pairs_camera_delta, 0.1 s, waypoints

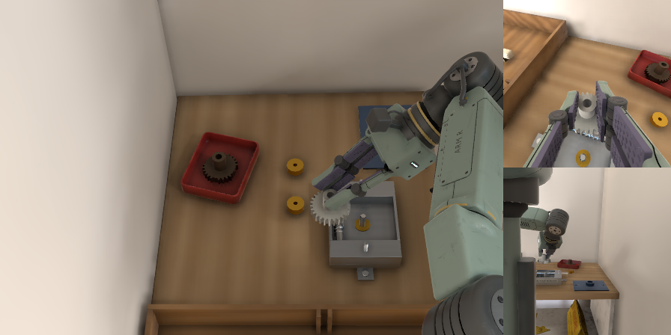R 118 34 1089, -73 57 37, -27 -75 61, 21. Camera 992, -6 -62 -78

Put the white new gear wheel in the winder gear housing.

position x=+40 y=-1 z=+11 rotation rx=+0.0 ry=+0.2 rz=+0.3 grip=-21
